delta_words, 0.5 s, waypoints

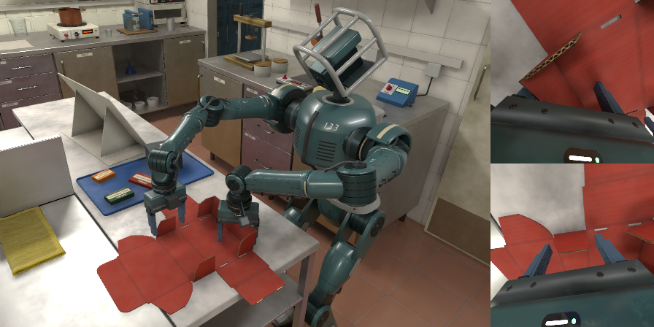R -203 709 867, 1 100 -4, 74 1 67, 82. L 1 737 845, -1 100 3, -100 -2 6, 88. Base. Camera 751, 2 50 87, 100 -3 0

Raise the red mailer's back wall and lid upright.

R left 5 down 15 away 10 cw 3 tipright 1 L down 18 tipaway 1 cw 1 tipright 3 open 2 B500500500
